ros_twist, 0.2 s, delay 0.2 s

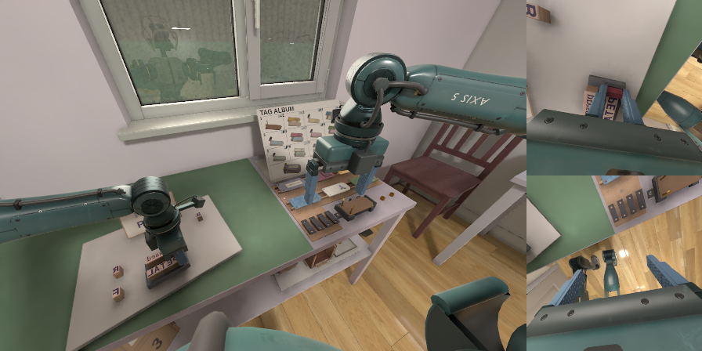R 346 -231 251, 0 0 -100, 0 -100 0, 110. L 410 133 54, 0 0 -100, -93 -36 0, 27. Base. Camera 114 -20 496, 78 -19 -59, -23 -97 0

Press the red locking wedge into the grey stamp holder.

right_twist: {linear: {x: 0.000, y: 0.000, z: 0.000}, angular: {x: 0.00, y: 0.00, z: 0.00}}
right_gripper: {position: 0.110}
left_twist: {linear: {x: 0.000, y: 0.000, z: -0.029}, angular: {x: 0.00, y: 0.00, z: 0.00}}
left_gripper: {position: 0.000}
cmd_vel: {linear: {x: 0.000, y: 0.000}, angular: {z: 0.00}}
